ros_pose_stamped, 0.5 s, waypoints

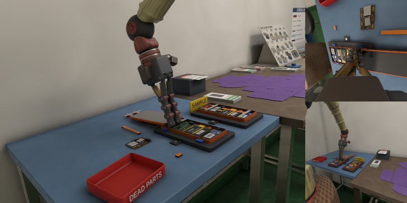R 419 387 841, -35 -14 -93, 86 35 -38, 0. Base. Camera -175 650 1088, 91 -32 -28, -35 -93 -8
pose: {position: {x: 0.4195, y: 0.3870, z: 0.8412}, orientation: {x: -0.546, y: -0.816, z: 0.159, w: 0.107}}
gripper: {position: 0.0000}
base: {forward: 0.0000, left: 0.0000, turn_left: 0.000}

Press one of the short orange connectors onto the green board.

pose: {position: {x: 0.4178, y: 0.3863, z: 0.8343}, orientation: {x: -0.546, y: -0.815, z: 0.161, w: 0.108}}
gripper: {position: 0.0002}
base: {forward: -0.0001, left: 0.0001, turn_left: 0.000}
